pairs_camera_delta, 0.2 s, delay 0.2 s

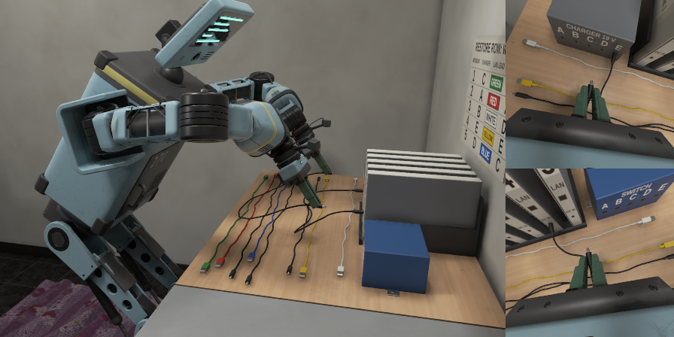R 160 86 1204, 53 85 7, -29 25 -92, 10. L 247 5 1564, 56 82 14, -17 28 -95, 10. Base. Camera 509, 1 -96 -27

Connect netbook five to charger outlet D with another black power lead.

R: position x=+63 y=+29 z=+9 rotation rx=+0.4 ry=-3.4 rz=-1.7 grip=-9 | L: position x=+56 y=+39 z=-11 rotation rx=-0.6 ry=+3.5 rz=+1.1 grip=-10 | base forward=+0 left=+0 turn_left=+0.0
